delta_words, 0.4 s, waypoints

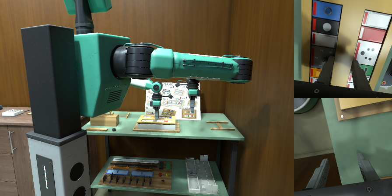R 267 302 1168, -1 100 -1, 14 1 99, 56. L 61 391 1289, -1 100 0, -15 0 -99, 34. Base. Camera 459, 0 20 98, 100 2 0

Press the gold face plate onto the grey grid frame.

R right 0 tipaway 0 L right 0 cw 1 open 15 B500500500
